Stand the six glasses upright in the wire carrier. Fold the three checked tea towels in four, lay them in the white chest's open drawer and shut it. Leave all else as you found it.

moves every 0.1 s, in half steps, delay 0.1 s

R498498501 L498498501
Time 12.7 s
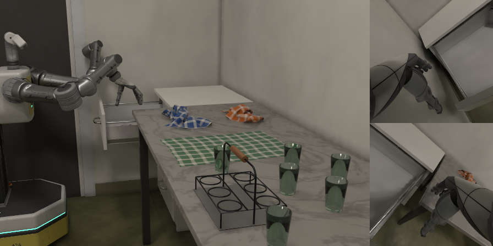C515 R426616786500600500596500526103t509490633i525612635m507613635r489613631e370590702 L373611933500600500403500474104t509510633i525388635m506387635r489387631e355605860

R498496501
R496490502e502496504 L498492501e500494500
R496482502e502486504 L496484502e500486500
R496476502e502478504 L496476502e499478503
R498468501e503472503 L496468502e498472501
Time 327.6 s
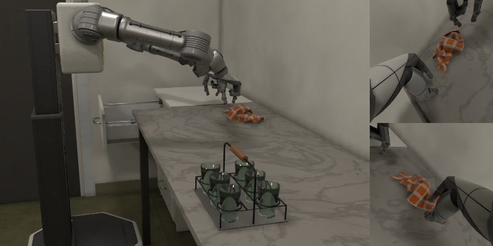C515 R556601729500600500587500549018t515526634i517573635m507547580r489544572e510528632 L539604790499600500404499529019t515473634i517425635m506453580r489456571e434538832

Rt500500501
Rm500500501r500500501
Ri499502500 L501498497500498500500t500499500
Rt500500499 L509504490500492500500t501496500i500503500
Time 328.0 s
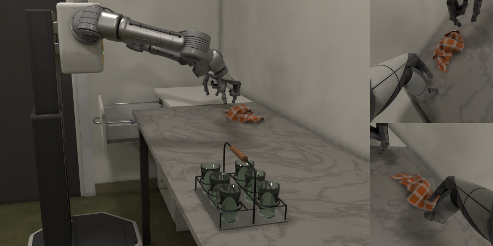C515 R556601729500600500588500548018t515526635i517574635m507547580r489544571e510529632 L539604790500600500404500529019t515473634i517425635m506453580r489456571e434538832

Rt500500499 L518510481499484498500
L527516473499476498500i499503500
L534520468500470500500t500499500i499500500
L535522465500468500500t500495499i500504499m500500499r500500499
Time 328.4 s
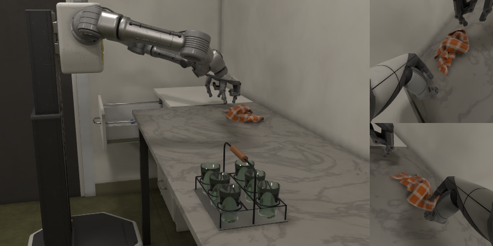C515 R556601729500600500588500548018t515527634i516575635m507547580r489544571e510529632 L543606787500600499402500519014t515470634i517427635m506453580r489456571e437543828

L535524465502468499500t500500501i500501500m501500500r500501500
L536526467502468499500t500501500e541532443
L535530470501470497500t500496499i500504499m500500499r500500499
L527534477501482497500t500501500i500502501m499500500r500499500
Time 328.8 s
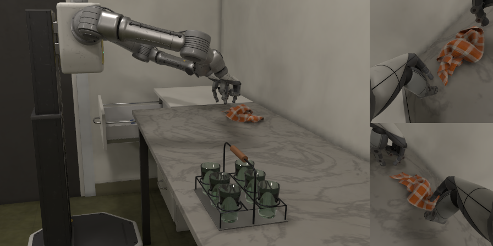C515 R556601729500600500588500548018t515527634i516575635m507547580r489544571e510528632 L550611781499600499400499498011t516468634i516428635m507453580r489457571e445551817

L517540484
L509536492i500499501m500500501r500500501
L505528496
L501514497
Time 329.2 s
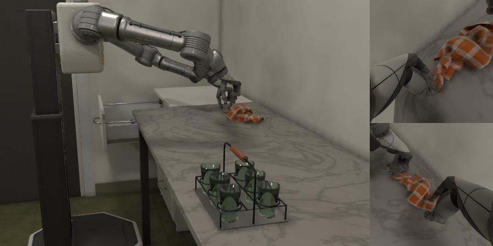C515 R556601729500600500588500548018t515527634i516575635m507547580r489544571e510528632 L556620777500600499401500488012t515469634i517429636m507453580r489456571e449556810

hold
hold
hold
L498500496
L499502494
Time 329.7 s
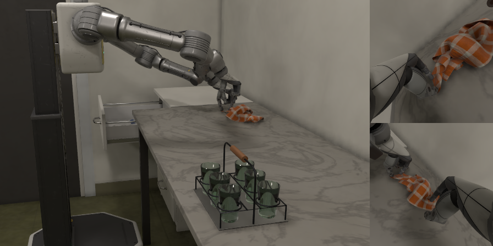C515 R556601729500600500588500548018t515527634i516575635m507547580r489544571e510528632 L556622777500600500401500488012t515469634i517429636m507453580r489457572e449557809

L498504496
L497504499
L497504499
L497506499
